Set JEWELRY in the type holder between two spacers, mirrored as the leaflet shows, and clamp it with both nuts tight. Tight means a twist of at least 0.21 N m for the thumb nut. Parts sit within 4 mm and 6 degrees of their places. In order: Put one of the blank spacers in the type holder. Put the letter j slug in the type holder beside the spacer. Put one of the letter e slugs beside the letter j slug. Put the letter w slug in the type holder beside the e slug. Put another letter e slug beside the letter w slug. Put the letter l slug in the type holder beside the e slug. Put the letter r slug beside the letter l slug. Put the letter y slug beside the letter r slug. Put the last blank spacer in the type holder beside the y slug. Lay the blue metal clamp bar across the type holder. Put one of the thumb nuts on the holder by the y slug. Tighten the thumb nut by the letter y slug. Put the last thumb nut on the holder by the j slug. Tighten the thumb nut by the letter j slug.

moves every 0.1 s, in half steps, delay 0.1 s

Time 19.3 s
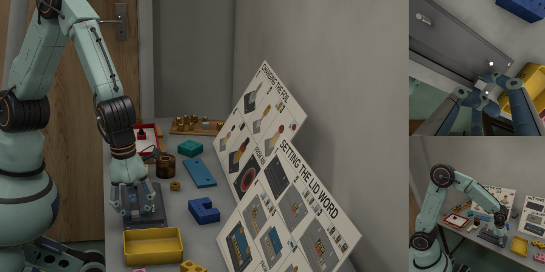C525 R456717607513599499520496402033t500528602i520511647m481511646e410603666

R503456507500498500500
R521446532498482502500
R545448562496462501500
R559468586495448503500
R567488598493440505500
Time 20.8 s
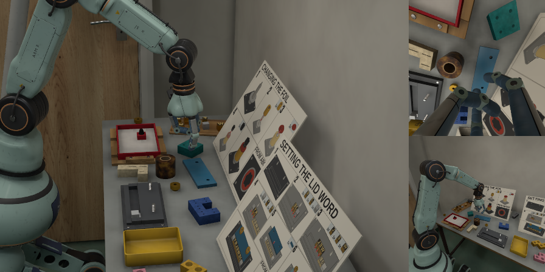C525 R488704680506600498600495508034t500529602i520511647m480511647e409600689

R496504627500438502500
R488504626502440502500
R482504625501442504500
R479504622501444504500
R475506618501448504500
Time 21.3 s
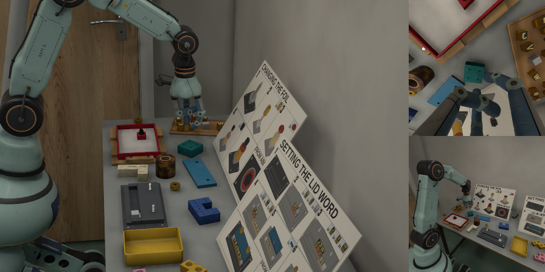C525 R485704715503600499579499561034t500529602i520511647m480511647e410601696

R477508608501452504500
R482516588502462502500
R486526563502472502500
R492530535502484502500
R496530515502492500500
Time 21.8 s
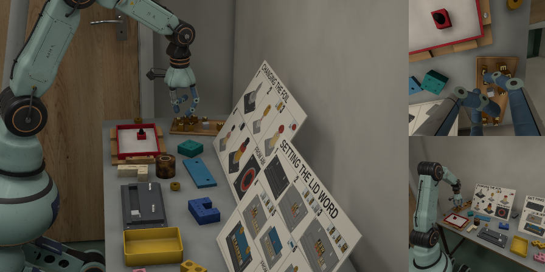C525 R480709739500600499552501585034t500529602i520511647m480511647e414604703

R499522506
R500516502
hold
hold
hold
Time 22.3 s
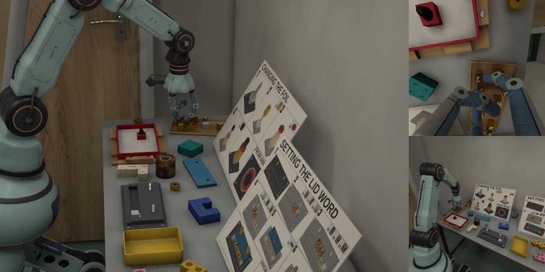C525 R480713740500600500550500586034t500529602i520511647m480511647e416605704

hold
R499510496500496500500
R499518494500492500500
R499520496
R500518498
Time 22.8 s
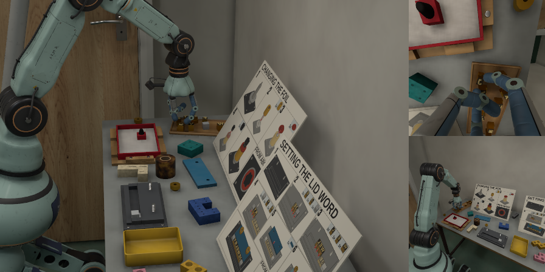C525 R480716739500600500547500588034t500528602i520511647m480511647e416605704

R500514500
R500510500
hold
Rm500501499
Rm501501499
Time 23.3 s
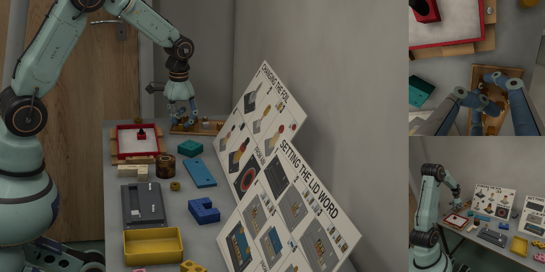C525 R480718739500600500547500588033t500529602i520511647m480511646e417606704

Rm500501500
Ri494496500m506497500
Rm508496501
Rm508496501
Ri496498499m507496499
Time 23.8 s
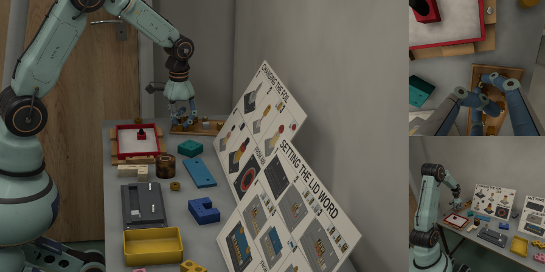C525 R480718739500600500547500588027t500529602i516508647m485509648e417606704

Ri493498499m508496498
Ri490498498m508497496
Ri488498496m508498495
Ri486498495m507501496
Ri485499493m507504496
